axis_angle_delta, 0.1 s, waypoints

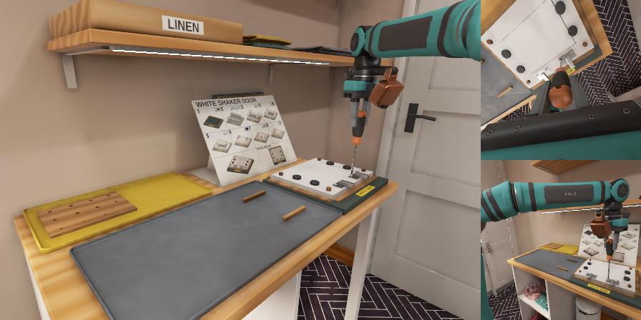R 656 -79 216, 0 0 -100, 22 -98 0, 31. Base. Camera -92 430 352, 94 -18 -30, -19 -98 1

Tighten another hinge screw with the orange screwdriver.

position: 0.0 0.0 0.5; rotation: 0.00 0.00 1.00 34.9; gripper: 2.6
base: 0.0 0.0 0.0
